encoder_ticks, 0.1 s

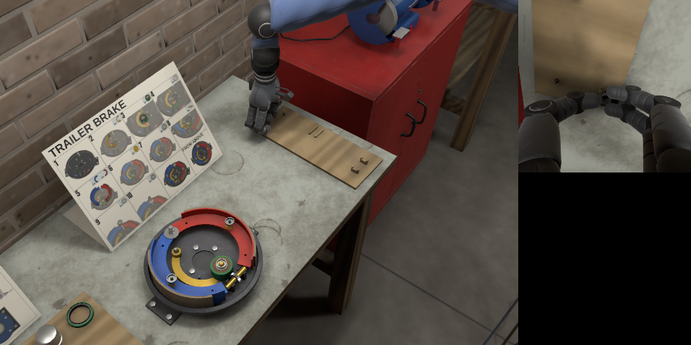R joints 79 45 -102 67 -68 1 36, 870 -496 16, 1 1 -100, 24 97 1, 6, tips 0 -17 159, 15 12 161, -15 11 161. Torso joints 897. Base. Camera 519 645 1140, 21 -63 -74, -95 -30 -1
2950,2563,882,2809,1275,2055,2461,6,0,-17,159,15,12,161,-15,11,161,897,0,0,2048

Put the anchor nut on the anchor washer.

2949,2563,882,2809,1275,2055,2461,0,0,-11,155,15,7,158,-15,5,158,897,0,0,2048
